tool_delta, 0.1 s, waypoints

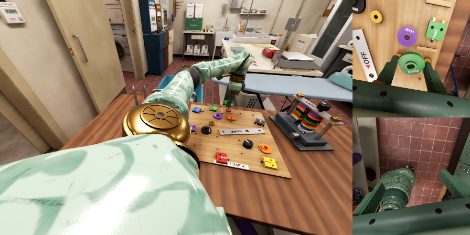R 389 300 -323, 0 100 0, 12 0 -99, 110. L 278 373 602, -5 100 0, 29 2 96, 50. Base. Head 83 38. Camera 475, 0 62 78, 100 0 0

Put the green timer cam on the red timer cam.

R500500501 L561488478503500532496 B500500500 E495500
